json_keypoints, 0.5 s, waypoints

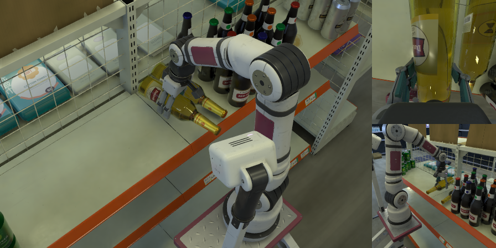R 686 -18 82, 13 3 -99, 17 -99 -1, 69. Camera 29 611 1189, 41 -44 -80, -67 -74 6
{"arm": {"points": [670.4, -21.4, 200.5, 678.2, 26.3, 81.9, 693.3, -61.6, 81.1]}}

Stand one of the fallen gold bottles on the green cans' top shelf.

{"arm": {"points": [667.6, -21.7, 219.0, 677.3, 17.4, 100.5, 689.4, -53.1, 99.8]}}
